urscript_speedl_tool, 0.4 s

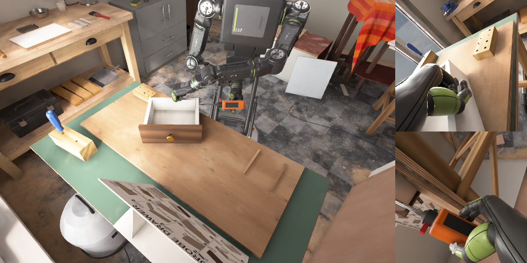R 182 711 825, -20 -48 -85, 1 87 -49, 36, tips 14 22 124, 22 72 125, 4 72 125, -10 43 56, -22 42 51. L -92 700 830, -25 97 -2, 97 25 -3, 0, tips 35 -65 102, 21 -42 64, 5 -40 63, -10 -37 59, -22 -38 54. Base. Camera 1594, 1 74 67, 100 -1 0

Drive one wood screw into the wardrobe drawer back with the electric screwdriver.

speedl(in_tool([0.006, 0.000, 0.004, 0.00, 0.00, 0.00]), a=5) # right
rq_move(200) # right
set_thumb([0.000, 0.000, 0.000]) # right
set_index([0.000, 0.000, 0.000]) # right
set_middle([0.000, 0.000, 0.000]) # right
set_ring([0.000, 0.000, 0.000]) # right
set_little([0.000, 0.000, 0.000]) # right
speedl(in_tool([0.000, 0.002, -0.001, 0.00, 0.00, 0.00]), a=5) # left
rq_move(255) # left
set_thumb([0.000, 0.000, 0.000]) # left
set_index([0.000, 0.000, 0.000]) # left
set_middle([0.000, 0.000, 0.000]) # left
set_ring([0.000, 0.000, 0.000]) # left
set_little([0.000, 0.000, 0.000]) # left
set_base([0.000, 0.000, 0.000])
